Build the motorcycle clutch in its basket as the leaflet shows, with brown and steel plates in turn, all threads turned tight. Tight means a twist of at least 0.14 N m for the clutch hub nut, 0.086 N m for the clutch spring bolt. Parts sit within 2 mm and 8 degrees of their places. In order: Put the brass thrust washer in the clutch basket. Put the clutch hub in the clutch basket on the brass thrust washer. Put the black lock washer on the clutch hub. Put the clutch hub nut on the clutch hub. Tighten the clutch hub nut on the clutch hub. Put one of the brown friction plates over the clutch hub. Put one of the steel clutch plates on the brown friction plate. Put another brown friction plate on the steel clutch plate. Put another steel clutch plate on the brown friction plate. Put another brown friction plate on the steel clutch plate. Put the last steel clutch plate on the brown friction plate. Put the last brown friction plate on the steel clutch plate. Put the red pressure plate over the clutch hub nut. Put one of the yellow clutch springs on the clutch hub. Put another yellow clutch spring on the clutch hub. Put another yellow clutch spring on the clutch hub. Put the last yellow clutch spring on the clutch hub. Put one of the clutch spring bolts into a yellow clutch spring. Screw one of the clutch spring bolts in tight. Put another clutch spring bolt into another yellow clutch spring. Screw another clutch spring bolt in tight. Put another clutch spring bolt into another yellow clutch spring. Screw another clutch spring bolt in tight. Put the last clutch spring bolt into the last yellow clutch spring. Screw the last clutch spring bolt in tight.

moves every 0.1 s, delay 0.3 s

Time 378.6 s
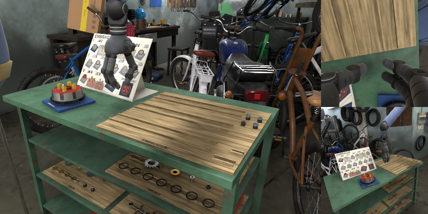C522 R465567483500600501428500430031t500472677i515526678m485526678e532414433

R561501480499488499500e534496462
R561502479500488499500e533499461
R560502480500488500500e531500461
R560503480500488500500e528501462
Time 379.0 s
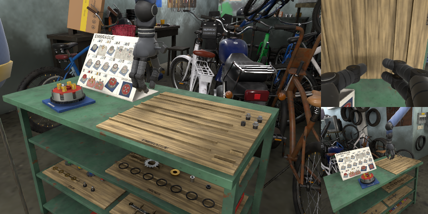C522 R490568475500600500442500419031t500472677i515526678m485526678e548412418

R560503481500488499500e526502462
R560502480500488499500e527507459
R560503480500488499500e528514457
R560504480500489499500e527519457
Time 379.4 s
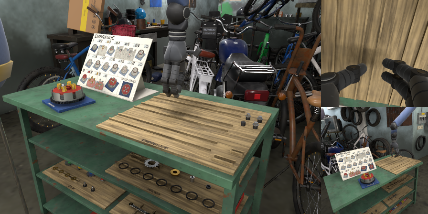C522 R516570466499600500457500410031t500472677i515526678m485526678e561411401

R559506481500489499500e527529456
R557506481500488499500e528539451
R557508480500488499500e526548450
R556509481500489499500e521550454
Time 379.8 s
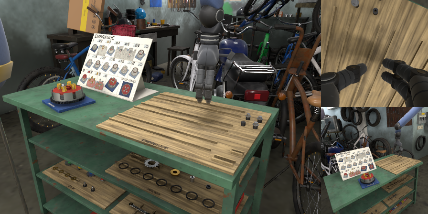C522 R542572458499600500473500404031t500472677i515526678m485526678e573415382

R551511483500492499500e515543462
R544512485500496498500e510538470
R534513488e506530480
R525513491e503521489
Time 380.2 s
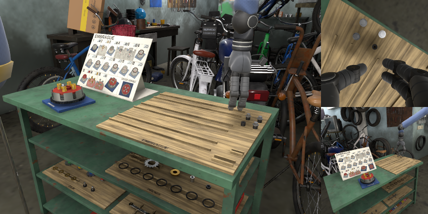C522 R566576451499600500490500401031t500472677i515526678m485526678e584432361

R516511495e500510499
R507510497
R501506499
R499501499
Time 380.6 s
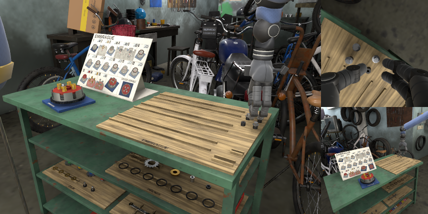C522 R580582446500600500492500400031t500472677i515526678m485526678e587444351

hold
hold
hold
hold
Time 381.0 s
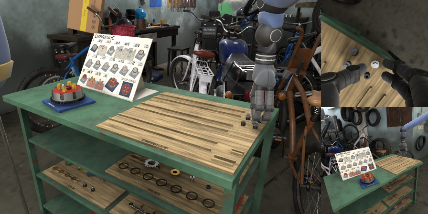C522 R581585446500600500492500400031t500472677i515526678m485526678e587445351

R498498500
hold
R498498500
hold
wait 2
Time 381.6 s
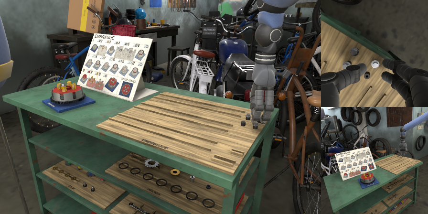C522 R581585446500600500492500400031t500472677i515526678m485526678e587445351

R499507500500498500500
R500516501
R500517500500498500500
R500512499
R499505499
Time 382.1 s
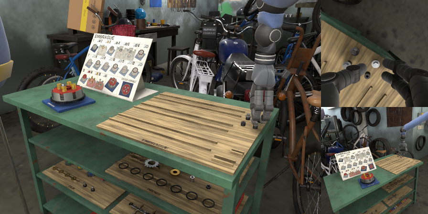C522 R581586446500600500493500400031t500472677i515526678m485526678e587446351

hold
hold
hold
hold
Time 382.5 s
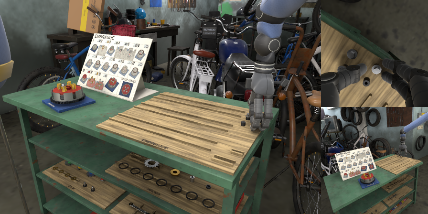C522 R581592446500600500494500400031t500472677i515526678m485526678e586448354

Rt500505500i500495500m500495500
hold
Rt500505500i500495500m500495500
Rt500505500i500495500m500495500
Rt500505500i500495500m500495500
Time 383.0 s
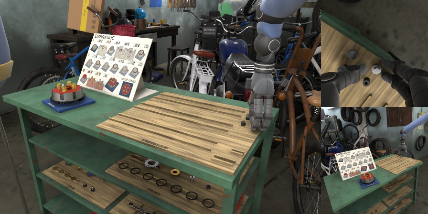C522 R581592446500600500494500400030t500473677i515525678m485526678e586448354

Rt500505500i500495500m500495500
Rt500505500i500494500m500495500
Rt500505500i500494500m500495500
Rt500501499i500499499m500499499
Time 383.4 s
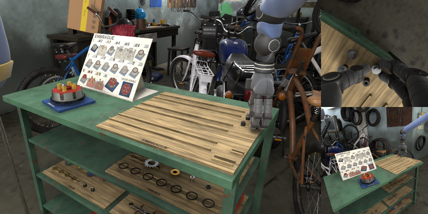C522 R581592446500600500494500400016t500480677i515519678m485519678e586448354

Rt500504498i500497498m500497498
Rt500507496i500495497m500495497
hold
hold
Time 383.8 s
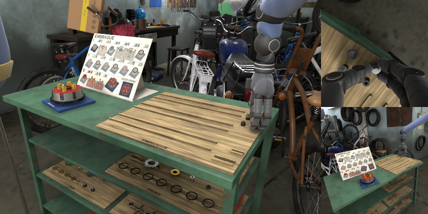C522 R581592446500600500494500400011t500483677i515515679m485516679e586448353

Rt500506498i500495498
R498496499
R498492499m500495499
R499487499
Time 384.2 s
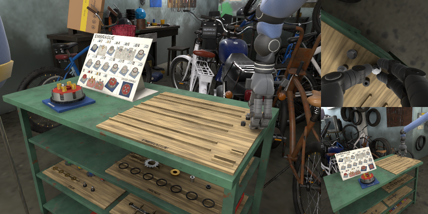C522 R581592446500600500494500400009t500484676i515515678m485516677e586448354

R499482500
R499481500
R499482500
R499487499
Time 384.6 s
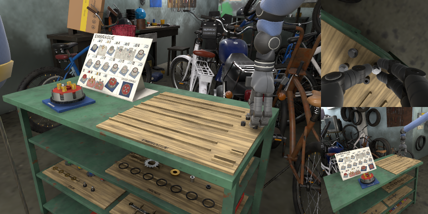C522 R581589446500600500494500400009t500484676i515515678m485516678e587447352

hold
hold
hold
hold
